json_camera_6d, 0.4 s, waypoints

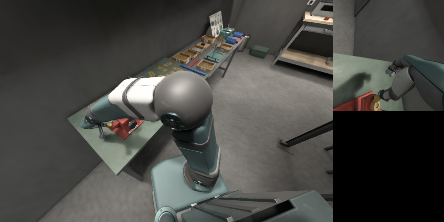R -369 83 603, -2 29 96, -100 3 -3, 51, tips 12 13 124, 21 79 125, 4 80 125. Base. Camera 648, 0 -61 -79
{"arm": {"position": [-0.369, 0.083, 0.603], "rotation": [0.038, 0.957, -0.289, -0.999, 0.031, -0.028], "gripper": 0.051, "thumb": [0.012, 0.013, 0.124], "index": [0.021, 0.079, 0.125], "middle": [0.004, 0.080, 0.125]}, "base": [0.000, 0.000, 0.000]}

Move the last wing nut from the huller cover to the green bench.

{"arm": {"position": [-0.327, 0.078, 0.607], "rotation": [-0.003, 0.957, -0.290, -1.000, -0.003, 0.000], "gripper": 0.050, "thumb": [0.014, 0.015, 0.124], "index": [0.021, 0.079, 0.125], "middle": [0.004, 0.080, 0.125]}, "base": [0.000, 0.000, 0.001]}
